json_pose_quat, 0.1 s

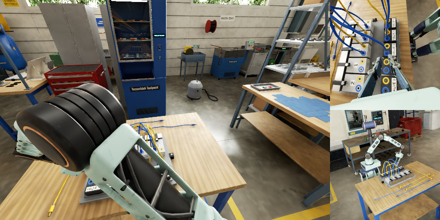R 373 291 145, 15 -56 -81, -97 -24 -1, 24. Base. Head -12 33. Camera 6 118 670, 82 -17 -55, -20 -98 0
{"arm": {"position": [0.373, 0.291, 0.145], "rotation": [0.184, 0.750, -0.588, 0.242], "gripper": 0.024}, "base": [0.000, 0.000, 0.000], "head": [-0.202, 0.584]}

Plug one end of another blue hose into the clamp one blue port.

{"arm": {"position": [0.414, 0.313, 0.155], "rotation": [0.135, 0.748, -0.627, 0.170], "gripper": 0.043}}
